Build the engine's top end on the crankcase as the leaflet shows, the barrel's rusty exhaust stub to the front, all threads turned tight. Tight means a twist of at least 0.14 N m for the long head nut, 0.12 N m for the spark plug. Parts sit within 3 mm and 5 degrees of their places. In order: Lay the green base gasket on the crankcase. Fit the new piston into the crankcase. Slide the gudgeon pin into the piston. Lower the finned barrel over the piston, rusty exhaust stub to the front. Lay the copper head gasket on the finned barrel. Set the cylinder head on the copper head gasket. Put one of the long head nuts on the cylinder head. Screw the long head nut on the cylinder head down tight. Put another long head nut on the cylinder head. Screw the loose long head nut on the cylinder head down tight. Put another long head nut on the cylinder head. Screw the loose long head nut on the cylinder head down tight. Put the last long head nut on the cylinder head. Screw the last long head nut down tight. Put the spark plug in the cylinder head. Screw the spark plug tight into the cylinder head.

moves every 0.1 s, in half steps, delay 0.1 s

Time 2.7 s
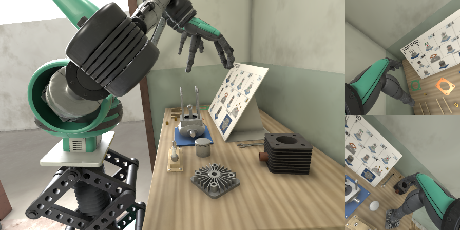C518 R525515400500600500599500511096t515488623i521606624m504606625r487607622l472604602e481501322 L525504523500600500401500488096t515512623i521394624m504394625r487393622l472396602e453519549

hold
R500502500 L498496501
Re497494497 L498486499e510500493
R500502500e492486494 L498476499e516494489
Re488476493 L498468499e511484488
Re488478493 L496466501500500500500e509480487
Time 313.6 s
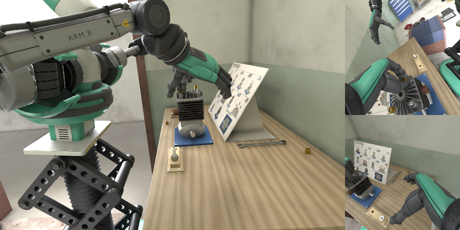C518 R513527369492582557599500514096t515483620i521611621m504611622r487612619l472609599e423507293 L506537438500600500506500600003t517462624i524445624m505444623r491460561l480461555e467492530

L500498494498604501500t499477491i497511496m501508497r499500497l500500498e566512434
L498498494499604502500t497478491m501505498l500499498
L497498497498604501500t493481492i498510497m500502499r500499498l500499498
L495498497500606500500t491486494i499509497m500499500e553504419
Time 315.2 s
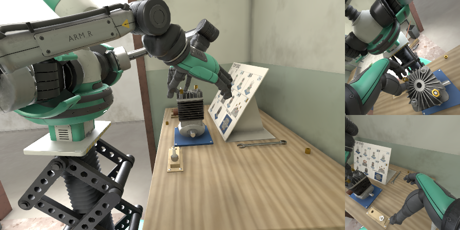C518 R513527369492582557599500514096t515483620i521611621m504611622r487612619l472609599e423508293 L506537437500600500600500503018t517470624i524436625m506438625r490460561l479461556e487494502

Lt499500500m500499500r500500502l500500503
Lr500500502l500500502
Lt499500500
Lr500500502
Lr500499501
Lr500499501
hold
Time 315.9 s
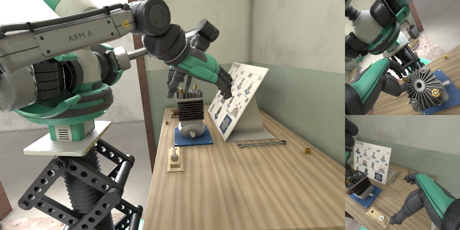C518 R513527369492582557599500514096t515483620i521611621m504611622r487612619l472609599e423508293 L506537437500600500600500503019t515471624i524436625m506436625r490460566l479461559e487494502

hold
L498500501500460500500
L498500501500420500500e472498561
L499500502500400500500
L499498502500398500500e453496579
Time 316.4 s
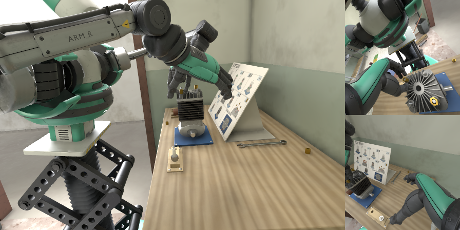C518 R513527369492582557599500514096t515483620i521611621m504611622r487612619l472609599e423508293 L506537437500600500592500539019t515471624i524436625m506436625r490460566l479461559e483494512

L500498500500398500500
L500498500500398500500e440490572
L498498501498398501500
L498498501498398499500t500498500i500502500m500502500e434484559
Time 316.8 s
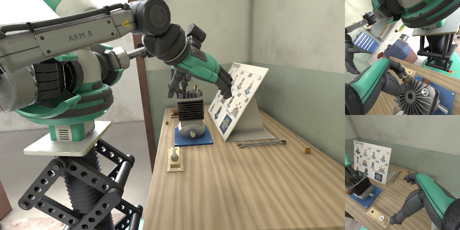C518 R513527369492582557599500514096t515483620i521611621m504611622r487612619l472609599e423508293 L507537437500600501543499591019t515471624i524436625m506436625r490460566l479461559e471493526

L498498501499398498500t500496500i500504500m500504500
L498498501499406498500
L498498499498440501500t500497500i499504500m500504500e467478516
L499498498498476501500t500499500i500504500m500504500
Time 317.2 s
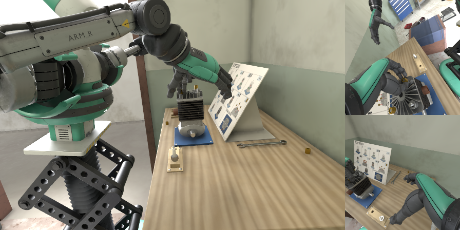C518 R513527369492582557599500514096t515483620i521611621m504611622r487612619l472609599e423508293 L506537437500600500476500597013t515468624i524440625m506440625r490460566l479461559e461488534

Lt500501500i500502500m500501500
L502500499500506500500t501492498i499502499m500502499r500500499
L500500500500542500500t502480493i498507497m500506496r500500497l500500498
L500500500500578500500t503471488i498511495m499511494l501500497
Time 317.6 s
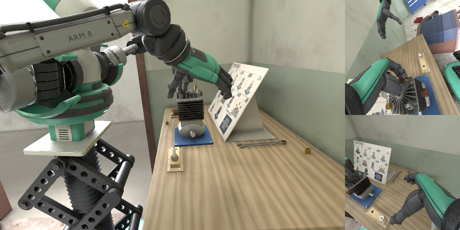C518 R513527369492582557599500514096t515483620i521611621m504611622r487612619l472609599e423508293 L506537437499600500475500597008t516467624i523443624m506443624r490460565l479461559e462489533

L502500499500598500500t502470486i498511495m499512494r500500497
L503498497500604500500t501469484i498513494m499514492r500500497l501499497e564518448
L503498495498604501500t497473486
L501498496498602501500t493476488i497514494m500515492r500500497l500500498e562506429
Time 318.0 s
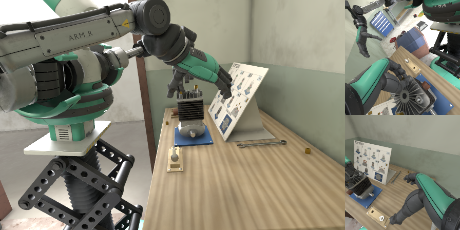C518 R513527369492582557599500514096t515483620i521611621m504611622r487612619l472609599e423508293 L506537438500600500534500594000t524457621i523446623m505445623r491460562l479461556e471493527

L501496496500602500500t493480489i497512495m500512494r500500497l500500498
L502498499500602500500t493485492m501508496l500500498e553502419
L504498499500604500500t492489495i497512496m501504499r499499498l500499498
L504498501500596500500t494492496i497512496m500501500e535496427
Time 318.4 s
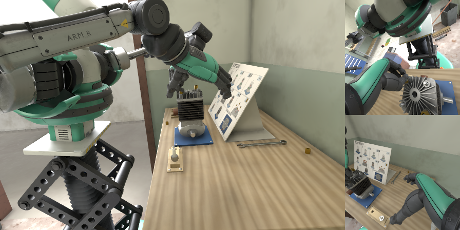C518 R512527369492582557599500514096t515483620i521611621m504611622r487612619l472609599e423508293 L506537437500600499592500539000t528448618i524444624m505456619r491460558l479460553e485495508

L505498503500562500500t494500500i498508497m500494503r500500501l500500501
Lt492514505i500500499m501485506r500502503l500500503
Lt490523507i500494500m501483506r500500505l500501507
Lt489526507m501481507r500500505
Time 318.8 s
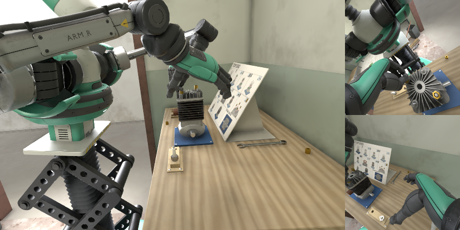C518 R512527369492582557599500514096t515483620i521611621m504611622r487612619l472609599e423507293 L506537437500600500600500504000t528448617i523441625m505453619r490461560l478460554e487494502

Lt487529507m501484504r500500503
Lt485530507m500493502r500500502
L504502493501502502500t485518502m500498501r500500502
Lt497499500m500502500
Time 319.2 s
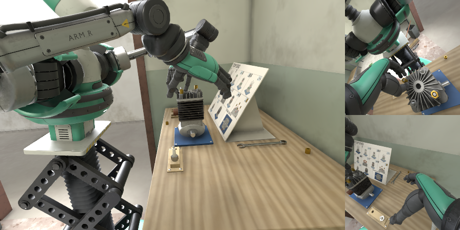C518 R513527369492582557599500514096t515483620i521611621m504611622r487612619l472609599e423507293 L507537437500600500600500504028t514478625i523436625m506434626r490460564l478461559e487494502

Lt502492499
Lt505490499
hold
hold
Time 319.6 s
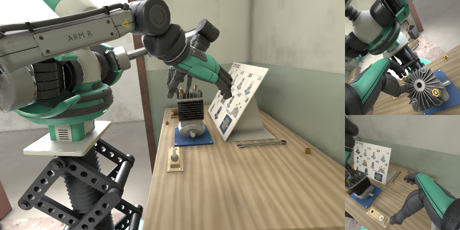C518 R513527369492582557599500514096t515483620i521611621m504611622r487612619l472609599e423507293 L506537437499600500600501503022t514473625i523436625m506436626r490460565l478461559e487494502

hold
hold
hold
hold
hold
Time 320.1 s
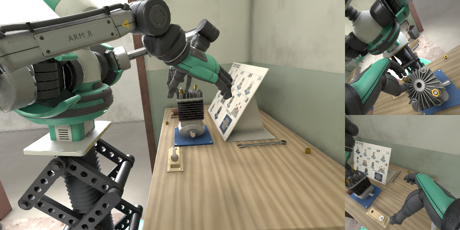C518 R513527369492582557599500514096t515483620i521611621m504611622r487612619l472609599e423507293 L506537437499600500600501503020t515471624i523436625m506436626r490460565l478461559e487494502

L498500501500458500500
L498500501500414500500t500498500i500503500m500504500e473502562
L499498502500394500500t500496500i500505500m500506500
L499498502500400500500t500496500m500506500e454494576
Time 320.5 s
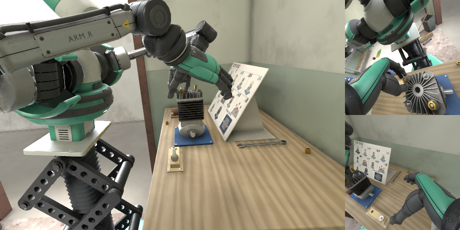C518 R513527369492582557599500514096t515483620i521611621m504611622r487612619l472609599e423508293 L506537437500600500591500540017t515470624i523438625m506438626r490460565l478461559e484494508

L498498501498436501500t500496500i500505500m500506500
L499498498t500501500i500505500m500506500
L501498498500496500500t500501500i500505500m500506500
L499500498500506500500i500506500m500501499
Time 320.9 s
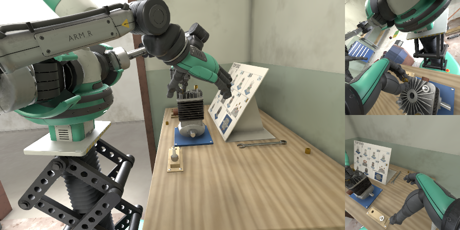C518 R513527369492582557599500514096t515483620i521611621m504611622r487612619l472609599e423508293 L506537437499600500570501571009t515469625i523444626m506445626r490460565l478461559e478494518

L500500500499542498500t501491498i500503499m500504498
L501500502499582498500t502476492i498509496m499510495r500499498l501500498e538498439
L502500499500602500500t504465484i496515492m498516491r500500497
L499498498501598502500i496518491r500500497l501500497
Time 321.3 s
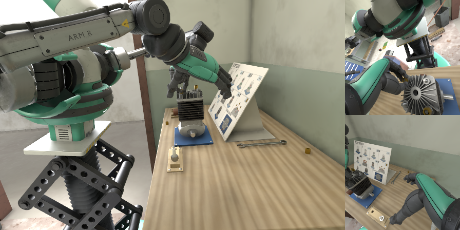C518 R513527369492582557599500514096t515483620i521611621m504611622r487612619l472609599e423507293 L506537437500600499595500530004t516464624i524444626m507448625r490460564l479461558e484494508

L498498501500562500500t502477491i496516493m498511494r500500497
L499498504502524499500t499483493i496512495m497508495
Lt498495498i496503499m499501499r500500501l500500501
Lt499501500i500498501m502498501
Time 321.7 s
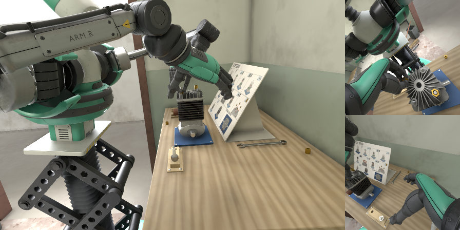C518 R513527369492582557599500514096t515483620i521611621m504611622r487612619l472609599e423507293 L506537437499600499600501503001t518464624i525445625m506450624r490460561l479461556e487495502

Lt499502500i500497500m502496501
Lt499502500i500497500m501496501
Lt499502500i499497500m501496501
Lt499505500i499493500m501491500r500500501
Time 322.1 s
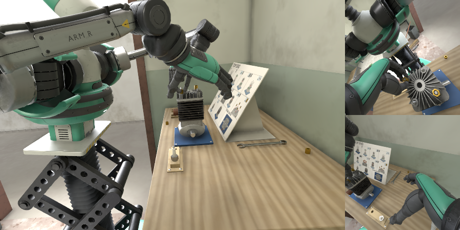C518 R513527369492582557599500514096t515483620i521611621m504611622r487612619l472609599e423507293 L506537437499600500600501503009t517467624i525441626m507446625r490460563l479461557e487495502

Lt499506501i499494500m501487500r500500502l500500501
Lt499504501m500487500l500500502
Lt499500500m498495500r500500502
Li499500500m498501501
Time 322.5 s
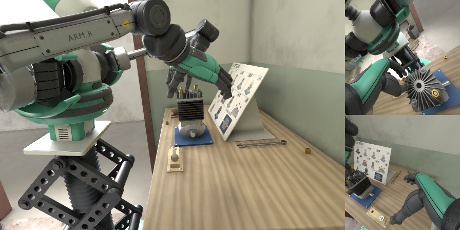C518 R513527369492582557599500514096t515483620i521611621m504611622r487612619l472609599e423507293 L506537437499600500600501503023t516473625i524435626m508433625r490460565l479461559e487495502

hold
Lm500502500
hold
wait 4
L500500500500474500500e489490520
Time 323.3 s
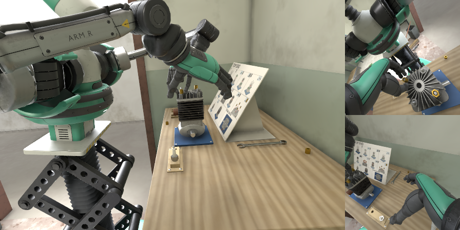C518 R513527369492582557599500514096t515483620i521611621m504611622r487612619l472609599e423507293 L506537437499600500600501503020t516471624i523435626m507436625r491460566l479461559e487495502

L500500500500446500500t499498500i500505499m500503500
L498498501500434500500t500496500i500507499m500505500
L498498501498438501500t500496500m500505500
L498498501498460501500t500496500i500504500m500505500
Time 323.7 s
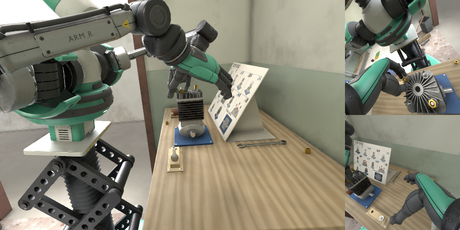C518 R513527369492582557599500514096t515483620i521611621m504611622r487612619l472609599e423508293 L506537437500600500594500533015t515469624i523439625m507438625r491460566l479461559e484494508

Lt500497500i500504500m500505500
L500500500500498500500t500501500i500504500m500505500
L500500500500504500500m500505500
L500500500499526498500t500499500i500501500e509492481
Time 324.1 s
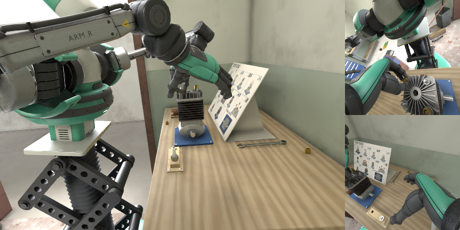C518 R513527369492582557599500514096t515483620i521611621m504611622r487612619l472609599e423508293 L506537437499600500587501550008t515468624i524444626m507444625r491460566l479461559e482495512

L500500500499552498500t502485496i499507498m499505497r500499499l500500499
L502500499500566500500t503472489i497513494m499511493r500500497l500500497
L502500499501564502500i497514494
L500500500500540500500t503472488i496516493m499511494r500500497l501499497e514498469
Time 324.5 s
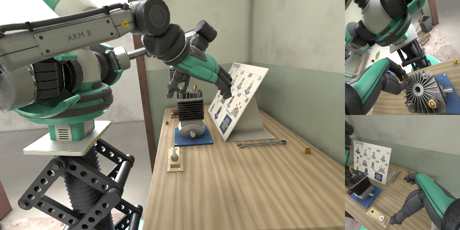C518 R513527369492582557599500514096t515483620i521611621m504611622r487612619l472609599e423507293 L506537437499600499599501515003t516465624i524444626m507448624r491460564l479461557e487495503

Lt500482493i497511495m499507496
Lt499494499i499504499m499502499r500500501l500500501
Lt498501500i500499500m500499500
Lt499502500i500499500m500498500
